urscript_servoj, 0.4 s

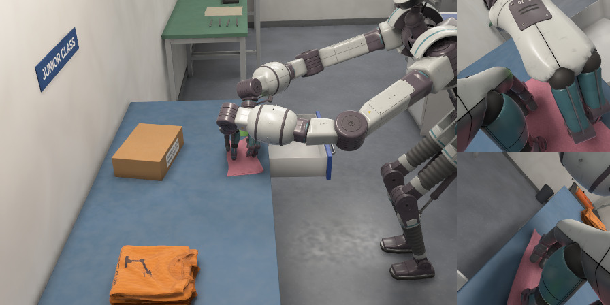R joints 99 8 -71 66 87 -62 -54, 820 216 832, 17 6 -98, -16 99 3, 50, tips 21 23 153, 30 94 155, 6 93 154. L joints 94 32 -53 57 93 -80 -67, 895 227 829, 0 -1 -100, -14 99 -1, 51, tips 21 -22 153, 30 -93 154, 6 -93 154. Torso joints 394. Base. Camera 835 2038 1892, 4 -86 -51, -100 -2 -4
servoj([1.7230, 0.1341, -1.2351, 1.1442, 1.5205, -1.0778, -0.9463]) # right
rq_move(148) # right
set_thumb([0.021, 0.023, 0.153]) # right
set_index([0.030, 0.094, 0.155]) # right
set_middle([0.006, 0.093, 0.154]) # right
servoj([1.6405, 0.5563, -0.9187, 0.9961, 1.6268, -1.3938, -1.1665]) # left
rq_move(146) # left
set_thumb([0.021, -0.022, 0.153]) # left
set_index([0.030, -0.093, 0.154]) # left
set_middle([0.006, -0.093, 0.154]) # left
set_torso([0.394])
set_base([0.000, 0.000, 0.0000])

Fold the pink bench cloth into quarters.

servoj([1.7150, 0.1331, -1.2359, 1.1408, 1.5156, -1.0716, -0.9519]) # right
set_thumb([0.022, 0.022, 0.153]) # right
set_index([0.030, 0.093, 0.154]) # right
servoj([1.6361, 0.5534, -0.9183, 0.9900, 1.6243, -1.3897, -1.1721]) # left
set_base([0.000, 0.000, 0.0001])
